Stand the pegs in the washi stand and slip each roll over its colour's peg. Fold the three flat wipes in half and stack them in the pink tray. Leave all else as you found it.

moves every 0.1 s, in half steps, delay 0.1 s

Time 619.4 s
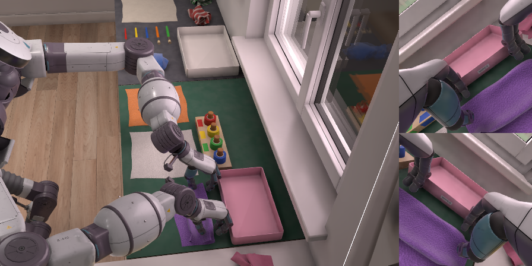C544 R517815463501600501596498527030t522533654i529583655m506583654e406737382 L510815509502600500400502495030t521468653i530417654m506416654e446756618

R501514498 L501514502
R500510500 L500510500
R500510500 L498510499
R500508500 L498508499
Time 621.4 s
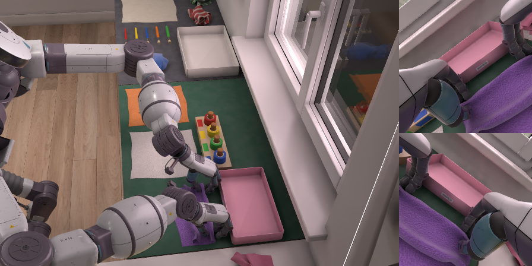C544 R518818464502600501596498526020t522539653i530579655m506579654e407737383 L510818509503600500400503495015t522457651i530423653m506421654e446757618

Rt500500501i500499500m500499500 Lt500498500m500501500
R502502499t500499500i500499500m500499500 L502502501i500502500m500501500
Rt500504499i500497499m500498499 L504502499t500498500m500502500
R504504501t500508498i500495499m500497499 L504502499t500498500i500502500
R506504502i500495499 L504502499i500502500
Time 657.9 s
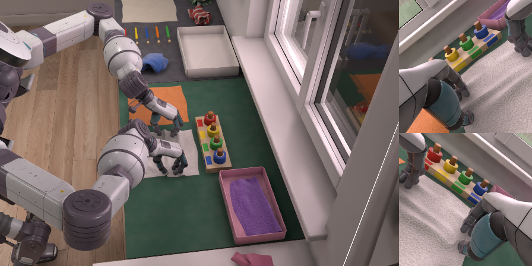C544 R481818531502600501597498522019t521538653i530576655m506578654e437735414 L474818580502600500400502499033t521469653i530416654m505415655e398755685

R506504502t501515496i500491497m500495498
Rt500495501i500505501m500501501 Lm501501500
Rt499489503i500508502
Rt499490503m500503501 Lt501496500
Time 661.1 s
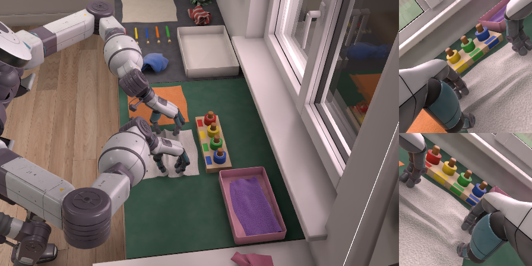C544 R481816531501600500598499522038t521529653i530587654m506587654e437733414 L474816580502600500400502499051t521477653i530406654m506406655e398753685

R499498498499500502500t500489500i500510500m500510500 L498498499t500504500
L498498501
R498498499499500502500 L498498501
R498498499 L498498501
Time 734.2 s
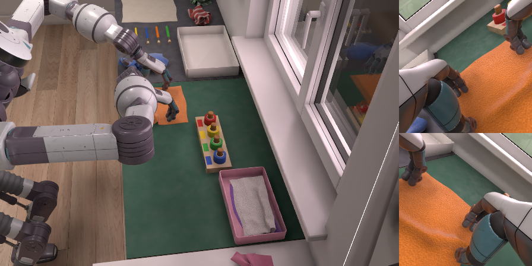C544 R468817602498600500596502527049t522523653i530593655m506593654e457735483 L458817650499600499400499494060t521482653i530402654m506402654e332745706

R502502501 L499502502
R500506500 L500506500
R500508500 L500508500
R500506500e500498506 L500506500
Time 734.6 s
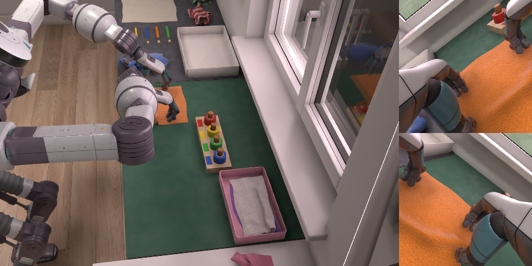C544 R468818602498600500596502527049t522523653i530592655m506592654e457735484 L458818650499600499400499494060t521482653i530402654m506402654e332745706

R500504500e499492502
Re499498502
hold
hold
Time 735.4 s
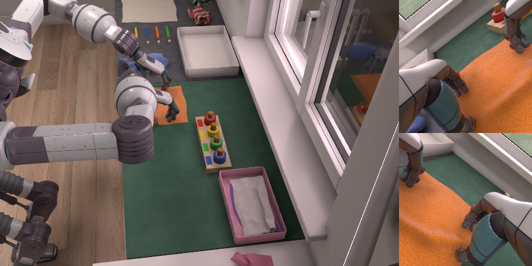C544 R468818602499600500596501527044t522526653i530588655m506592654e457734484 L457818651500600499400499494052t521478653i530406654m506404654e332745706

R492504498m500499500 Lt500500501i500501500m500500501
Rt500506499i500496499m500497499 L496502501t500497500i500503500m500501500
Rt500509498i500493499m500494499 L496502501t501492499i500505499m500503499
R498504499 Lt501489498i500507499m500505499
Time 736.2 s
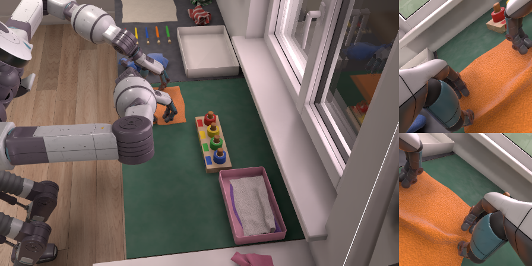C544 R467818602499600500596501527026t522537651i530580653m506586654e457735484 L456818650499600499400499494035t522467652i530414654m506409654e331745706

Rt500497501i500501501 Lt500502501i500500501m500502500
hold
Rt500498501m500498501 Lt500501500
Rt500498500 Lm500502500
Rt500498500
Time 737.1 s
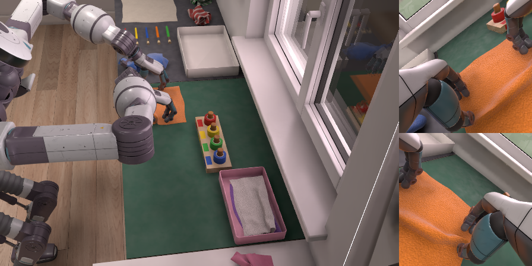C544 R467818602500600500596500527030t522533653i530581654m506586655e457735484 L456818650501600500400501494036t522469653i530415654m506412654e330745706

R501504496500500500500
L501502502t500505500i500495500m500497500
R501506496m500499500 L501502502t499508500i500493500m500496500
R501506496 L501502502t499508500i500495500
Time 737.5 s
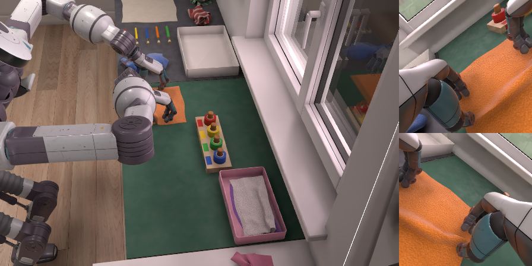C544 R467818602500600500596500527029t522533653i530581654m506585655e457735483 L456818651502600500400502494040t522472653i530412655m506410654e330745706

Lt500507501
Lt500505501i500499500
hold
L499502502
R501504498
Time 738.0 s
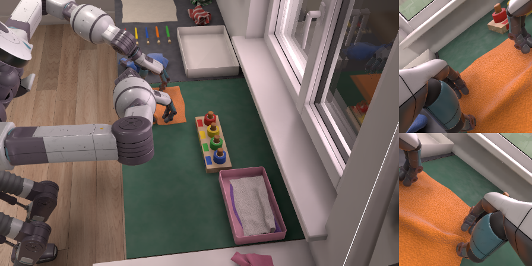C544 R467818601500600501596500527029t523533653i530581654m506584655e457735483 L457818651501600500400501494049t522478653i530408655m506408654e330745706

R501502498 L500498500t499502500
R501498498498500501500 L501494498499502502500
R500496500 L501492498t499501500
R501494502499500502500t499500500 L501492498499500502500t500498500
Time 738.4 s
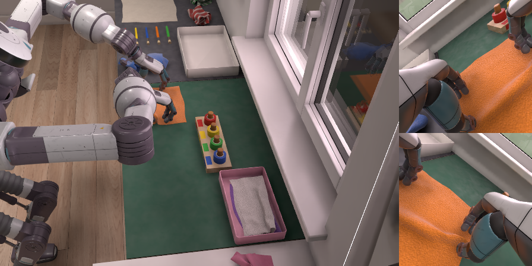C544 R467818601499600500596501527029t522533653i530581654m506584655e457734483 L456817651500600499400500494051t521479653i530408655m506408654e330745706

Rt499498500i500503500m500501500 Lt500497500
R500498500t499496500i500506500m500503500
hold
hold
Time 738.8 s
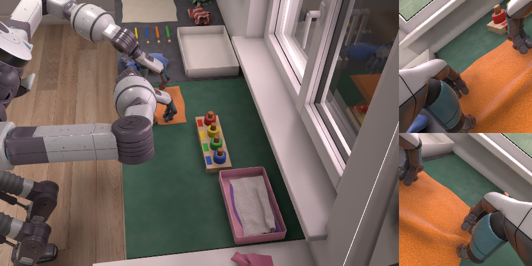C544 R467817601498600500596502527036t521530653i530586654m506586655e457734483 L456817651500600499400500494048t521477653i530408655m506408654e330745706

Rt500499500 Lt500502500i500498500m500497500
Rt500496500i500504500m500504500 Lt500505500i500494500m500494500
Rt500493500i500507500m500507500 Lt500509500i500491500m500491500
Lt500511500i500490500m500490500
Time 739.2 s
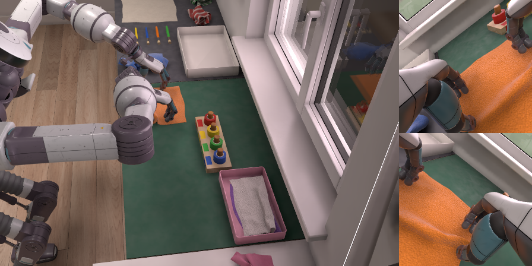C544 R467817601499600500596502527045t521526653i530591654m506591655e457734483 L456817651500600499400500494059t521481653i530402655m506402654e330745706

Li500493500
hold
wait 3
L498500499
L499500498
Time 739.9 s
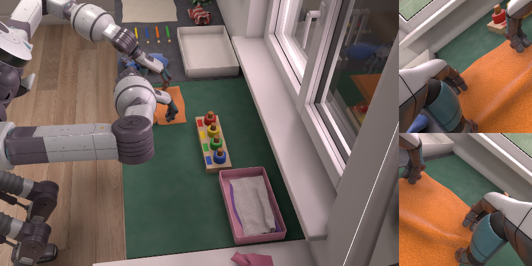C544 R467817601499600500596502527051t521522653i530594654m506594655e457734483 L456817651500600499400500494074t521489653i530395655m506395654e330745706

R499500502 L499500498
R501500502 L499500498
hold
L498500499
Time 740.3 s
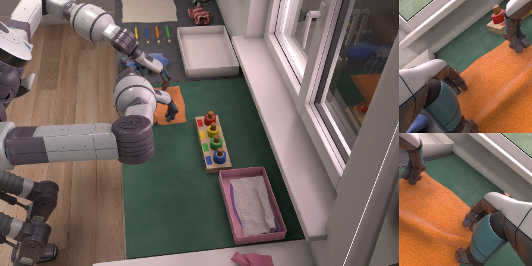C544 R467817602499600500596502527051t521522653i530594654m506594655e457734483 L456817650500600499400500494074t521489653i530395655m506395654e330745706

hold
L499500498
R499502502 L501504498
R500506500 L500506500
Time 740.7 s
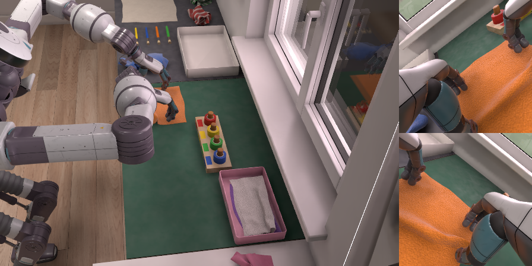C544 R467817602499600500596502527051t521522653i530594654m506594655e457734484 L456817650500600499400500494074t521489653i530395655m506395654e330745706

R500508500 L500508500
R500508500 L500508500
hold
hold
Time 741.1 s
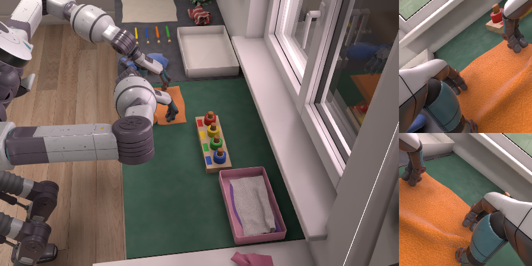C544 R467818602499600500596501527051t521522653i530594654m506594654e457735484 L456818650500600499400500494074t521489653i530395655m506395654e330745706

hold
Rt500503500 Lt500498500i500501500
Ri500497500m500497500 Lt500495500i500504500m500504500
R498504499t501505499i500499500m500499500 L498500501t500494500i500505500m500505500
Rt501507499i500497500m500498500 L496500501i500505500
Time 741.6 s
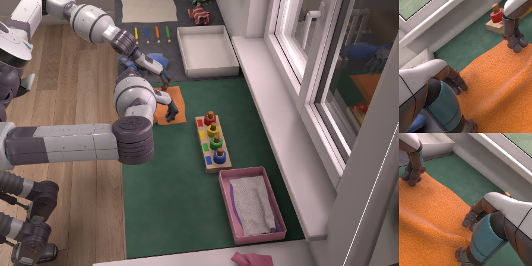C544 R467818602499600500596501527048t521525653i530593654m506593654e457735484 L456818650500600499400500494069t521486653i530398655m506397654e330745706

R496504499t501511498i500495499m500497499 L494502500t500496500i500505500m500505500
L494502498t500497500i500505500m500505500
Rt500506499i500495499m500496499 L496500499t500497500
R498502499m500496500 L496500501m500501500
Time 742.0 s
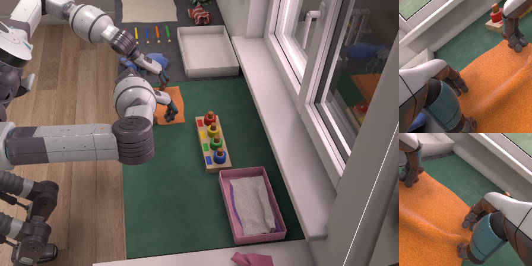C544 R466818602499600500596501527035t522535651i530589654m506592653e457735484 L455818650500600499400500494058t521481653i530404655m506402654e329745706

Rt500500501i500499501m500497501 Lt501494499i500504500m500501500
R498502499t500498501 Lt501490498i500507499m500503499
Rt499497501 Lt501490499i500508499m500504500
Rm500497500 Lt500494500m500504500
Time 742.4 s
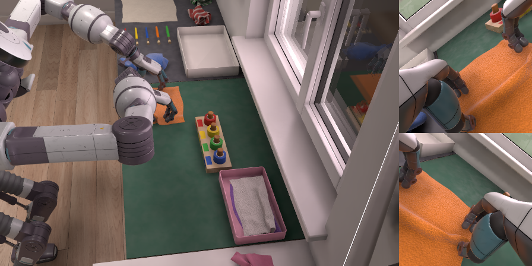C544 R466818602499600500596501527033t522535652i530588654m506590654e457735484 L454818650500600499400500494046t522474652i530410654m506405654e328744706

Lt499508501i500494501m500499501
Rt500498500m500498500 Lt499511501
R498504499
Ri500501500 Lt500502500
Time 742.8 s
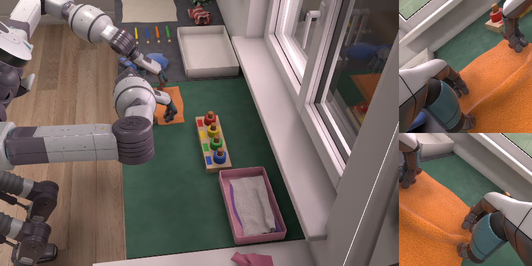C544 R466818602499600500596501527035t522533652i530587654m506590654e457735484 L454818650500600499400500494053t521479653i530406655m506405655e329744706

Lt500499500
Rt500499501
Li500498500
L498500499501500498500
L498500499501500496500
L500500500502500494500
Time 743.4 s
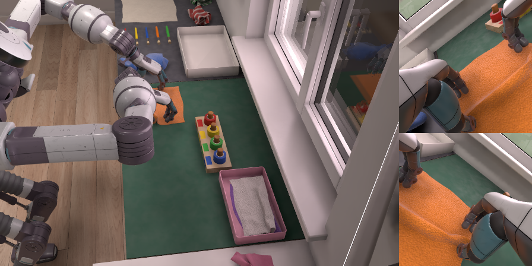C544 R466818602499600500596501527037t521532653i530588655m506590654e457735484 L454818650501600499400501494054t521480653i530404655m506405655e328744706

L502502501i500501500
L506502502t500499500
L508502502
L510502501
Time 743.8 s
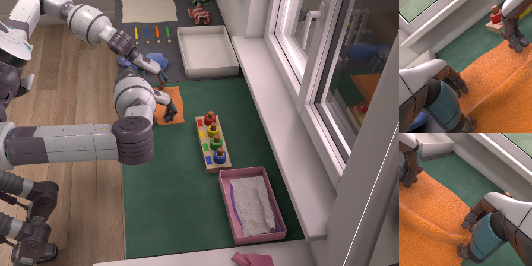C544 R466818602499600500596501527037t521532653i530589655m506590654e457735484 L455818650503600500400503494055t521481653i530405655m506405655e328744706

L508502500t500497500
L508502500
L510502503t500496500
L510502503
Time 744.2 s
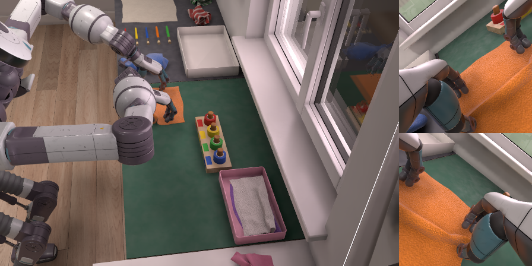C544 R466818602499600500596501527037t521532653i530589655m506590654e457735484 L456818650503600500400502494056t521481653i530405655m506405655e330745706

L508502502t500496500
L508502502
L508502500t500496499
L508502500
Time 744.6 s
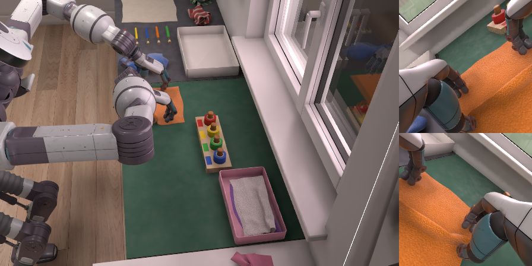C544 R466818602499600500596501527037t521532653i530589655m506590654e457735484 L458818651503600500400503494054t521479654i530405655m506405655e331745706

L506502502
hold
Lt500502501
hold
hold
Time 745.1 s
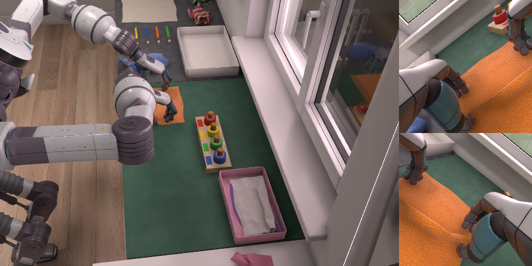C544 R466818602499600500596501527037t521532653i530589655m506590654e457735484 L459818651503600500400503494052t521477653i530405655m506405655e331745706

L498502499501500502500t500503500
L498502499503500503500
L501502498503500503500t500504500
hold
hold
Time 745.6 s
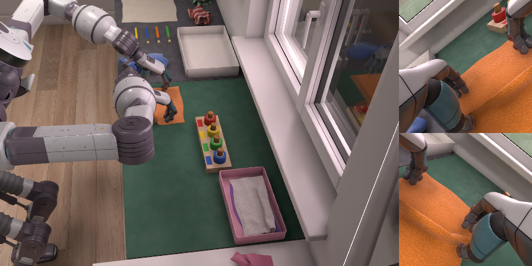C544 R466818602499600500596501527037t521532653i530589655m506590654e457735484 L458818651501600502400501494053t521479653i530405655m506405655e333745706

R500500500500500500500 L500500500
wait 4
Lt501500500i500501500m500501500
R498500499t500503499i500497500m500498500 L498500499t500496500i500504500m500504500
R496502499t501506498i500495499m500497499 L496500501t500495500i500505500m500505500
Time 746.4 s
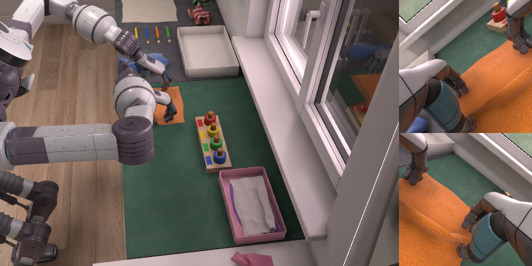C544 R466818602499600500596501527036t521532653i530588655m506588654e457735484 L458818651501600502400501494054t521480653i530406655m506406655e333745706

R494502498t501510498i500493499m500496499 L494500500t500495500i500505500m500505500
R494500498 L494502500t500496500i500504500m500504500
R494500498m500497500 L496502499t500501500i500501500m500501500
Rt500503499i500497499m500497500 L496500499t500496499i500503499m500502499
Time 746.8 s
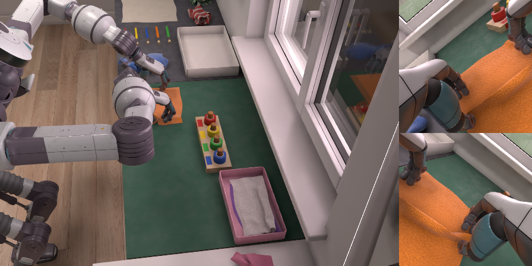C544 R465818601499600500596501527022t523541651i530581654m506585653e457735483 L457818651501600502400501494042t521474653i530411655m506412655e332745706

R498502499t500503500 Lt501492499i500506499m500503499
R498500499m500498500 Lt501490498i500507499m500504499
Rt499501500 Lt501492499i500505499
Rt499498500i500500501 L499500502t499504501i500495501m500498501
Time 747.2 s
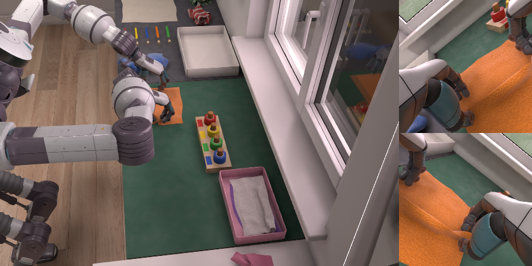C544 R465818601499600500596501527016t523544651i530579653m506582653e457735483 L457818650501600502400501494029t522466652i530418654m506415654e331745706

Rt499497501i500501501
Rt500496501i500502501 Lt499506501
hold
Rt500497501m500500501
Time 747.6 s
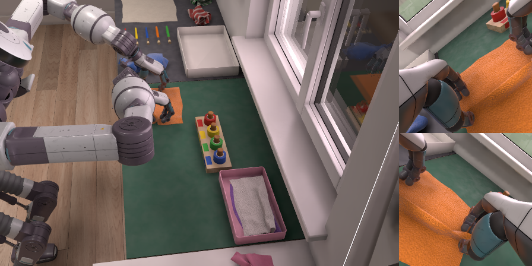C544 R464818601499600500596501527021t522540652i530581654m506581654e457735483 L457818651501600502400501494038t521471653i530412655m506413655e331745706

Rm500501501
Rt500498501i500502501
L500502500503500503500
Ri500501500 L501504498
hold
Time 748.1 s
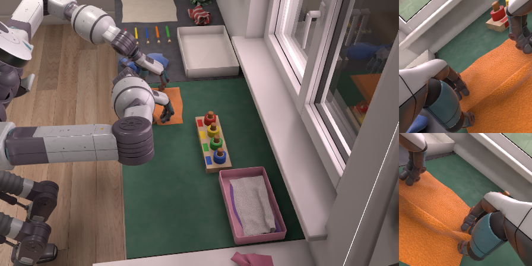C544 R464818601499600500596501527024t522538653i530582654m506582654e457735483 L457818651500600503400500494038t521471653i530412655m506413655e332745706

Rm500499500
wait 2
L498504501t500496500i500503500m500504500
L496504501t500495500i500505500m500505500
L496504501t500495500m500505500
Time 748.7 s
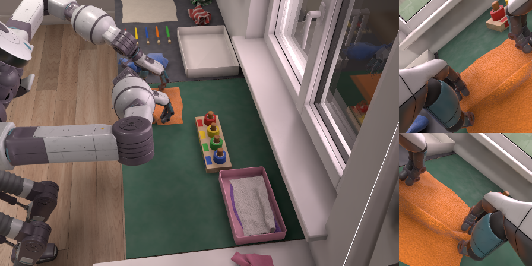C544 R465818601499600500596501527023t522538653i530582654m506581654e457735483 L457818651500600503400500494034t521468653i530413655m506416655e332745706

L494504500t500496500i500501500m500504500
L494504500t500496499i500505499m500502499
L494506500t501490498i500510498m500503499
L494506500t501486496i500514497m500504498
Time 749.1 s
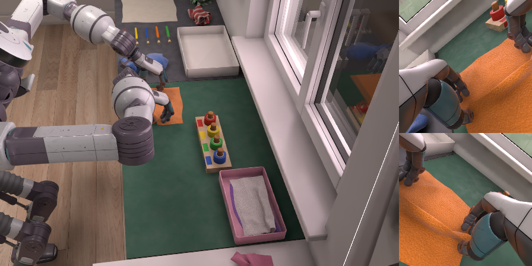C544 R465818601499600500596501527023t522538653i530582654m506581654e457735483 L456818651500600503400500494024t522462652i530416655m506420654e331745706

L493504502t501488497m500504499
Lt501492498i500508498m500504499
Lt500498500
Lt499502501i500501500m500501500
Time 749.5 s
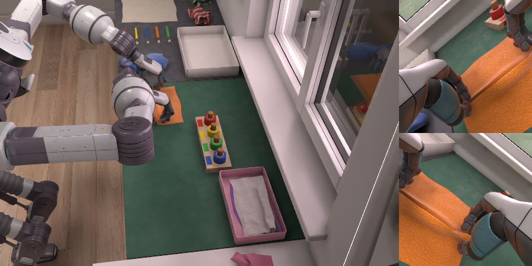C544 R465818601499600500596501527023t522538653i530582654m506581654e457735483 L455819651500600503400500494004t523451650i530427652m506425652e330745706

L500502500t499504502i500498501m500500501
Lt499506502
Li500497501
Lt500505502
Lt500504502m500500501
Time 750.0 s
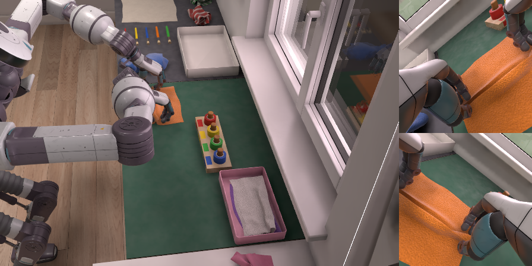C544 R465818601499600500596501527023t522538653i530582654m506581654e457735483 L455819651500600503400500494011t522456652i530425653m506425654e330745706

Rt500501500i500499500 Lt500503501i500498501
Rt500506498i500496499m500498499 Lt500497499i500503500m500502500
R498502499t501512497i500492499m500497499 Lt501491497i500507499m500504499
R496502499t501514496i499491498m500496499 L498502499t501488496i500508498m500505498
Ri499493498m500496499 Li500507498
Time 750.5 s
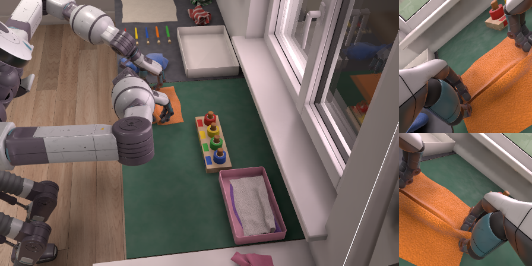C544 R464818601499600500596501527008t523549650i530575653m506578653e457735483 L455819651500600503400500494000t522449650i530429653m506429653e330745706

R496500499t500506498i500495499m500496499 L498502499m500502499
Rt500504499 Lt500496499
R498500499i500497499m500498500 L498502499m500501500
Rt500505499i500496499m500498500 Lt500497499i499503499
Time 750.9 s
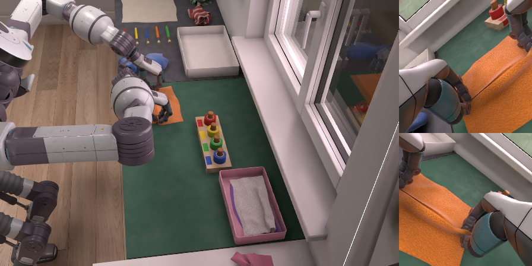C544 R463818601499600500596501527001t522552650i530572653m506574653e457736483 L454819651500600503400500494000t522448650i530429653m506430653e330745706

R498500499m500498500 Lt500499500
Rt501505499i500495499m500498500 Lt500501501i500501500m500500501
Lt500503501m500499501
Rt500503499i500496499 Li500500501
Rt500500501i500498499 Lt500504502i500499501
Rt500498501i500499500m500501501 Lt500504502
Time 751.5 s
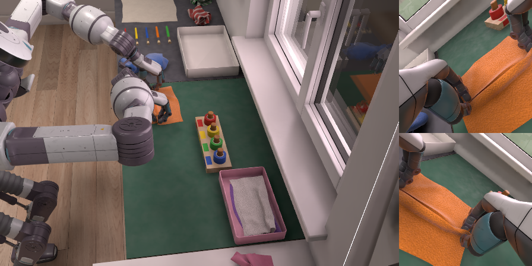C544 R463818601499600500596501527000t522552650i530572653m506573653e457736483 L454819651500600503400500494001t522451651i530429653m506429654e330745706

Rt500497501i500500501
Rt500497501i500501501
Rt499497501 Li500498501m500500501
Rt499497501 Lt500503501
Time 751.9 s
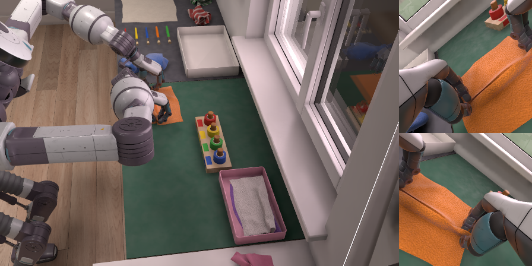C544 R463818601499600500596501527004t522549652i530572654m506573654e457736483 L454819651500600503400500494003t522452652i530429654m506429654e330745706

Ri500501501
Rt500498501
Ri500501500
Rt500501500i500500499m500499501
Rt501507498i500496499m500497500 L499502502t500507501i500494501m500495500
Rt501512496i500492498m500496499 Lt499513501i500489501m500489500
Rt501513496i500492498m500495498 Lt499515501i500487501m500487500
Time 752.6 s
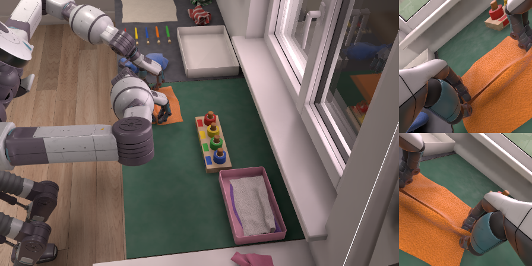C544 R463818601499600500596501527000t522551652i530570654m506571654e457735483 L454818651500600503400500494012t522458653i530425654m506424654e330745706

Rt501512496i499492497 Lt499513500i500488500
Lt500511500i500490500m500495500
Rm500497499 Lt500507500i500492500
Li500494501
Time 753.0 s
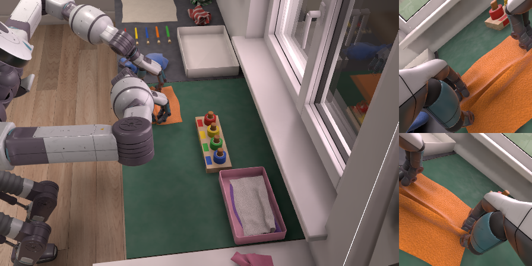C544 R463818601499600500596501527000t521552652i529570654m506570653e457736483 L454818651500600503400500494036t521471653i530414654m506416654e330745706

Li500494501m499498501
Lt501493499i500501500m500501500
R502500501 L502500499t501486498i500506499m500503499
Lt502482496i500510498m500505498
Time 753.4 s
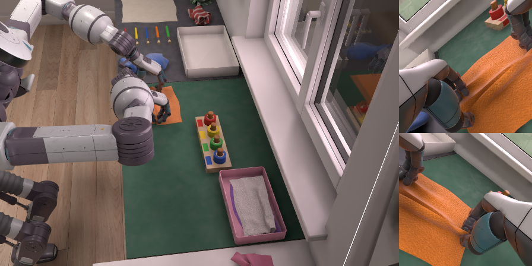C544 R463818601499600500596501527000t521552652i529570654m506570654e457736483 L454818651500600503400500494030t522466652i530414654m506417654e330745706

R500498500 L502498501t501487497m500503499
L500496500t500495499i500503500m500502500
R500498500 L500494500t499503502i500499501m500500501
L500496500t499513504i500495502m500496502
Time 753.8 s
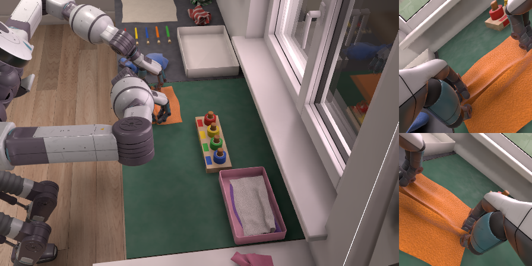C544 R463818601499600500596501527000t521552652i529570654m506570654e457735483 L454818651499600503400500494015t522456650i530421653m506420653e330744706

L500498500t499514503i500494501m500495501
R500498500 L500498500
Lt500504500m500498500
L500498500
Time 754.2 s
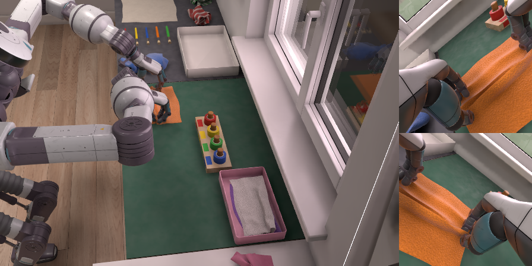C544 R463818601499600500596501527000t521552652i529570654m506570654e457735483 L454817651499600503400500494033t521469653i530415654m506415654e330744706

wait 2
R500498500 L500498500t500501500i500499500m500499500
R500496500 Lt500505500i500495500m500495500
R500494500 L500496500t500508500i500492500m500492500
R500492500 L500494500t500508500i500493500m500493500
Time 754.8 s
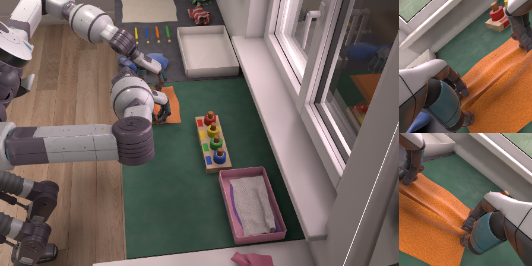C544 R463817601499600500596501527000t521552652i529570654m506570654e457735483 L454817651499600503400500494040t521472653i530412654m506412654e329744706

R500490500 L500492500
R500488500 L500492500m500498500
R500488500 L500492500
R500486500 L500490500
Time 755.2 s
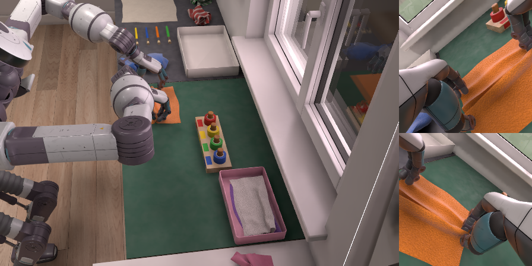C544 R463815601499600500596501527000t521552652i529570654m506569653e457734483 L454815651500600503400500494051t521478653i530406654m506406654e329744706

R500486500 L500490500
R500486500e499484498 L500490500
R500486500 L500490500
R500486500 L500490500
